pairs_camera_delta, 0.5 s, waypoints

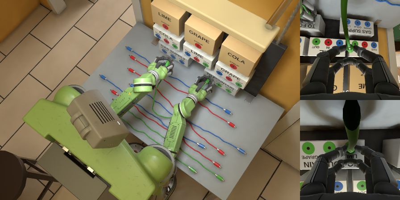R 309 -106 1609, 60 -63 49, -79 -54 28, 10, tips 19 -11 144, 18 15 145, -18 4 142, -18 -4 142. L 84 -184 1476, 46 -49 74, -87 -43 25, 11, tips 19 13 146, 18 -14 146, -18 -5 143, -18 5 143. Base. Camera 1571, -9 -36 -93

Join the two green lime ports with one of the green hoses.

R: position x=-3 y=+4 z=+0 rotation rx=+0.6 ry=+0.3 rz=-0.1 grip=-9 thumb thumb_x=-1 thumb_y=+37 thumb_z=-27 index index_x=+0 index_y=-53 index_z=-44 middle middle_x=+0 middle_y=-42 middle_z=-38 ring ring_x=+0 ring_y=+42 ring_z=-38 | L: position x=+1 y=-1 z=+1 rotation rx=-0.1 ry=+0.0 rz=+0.0 grip=-11 thumb thumb_x=+0 thumb_y=-23 thumb_z=-12 index index_x=+1 index_y=+30 index_z=-15 middle middle_x=+0 middle_y=+22 middle_z=-13 ring ring_x=+0 ring_y=-22 ring_z=-13 | base forward=+0 left=+0 turn_left=+0.0
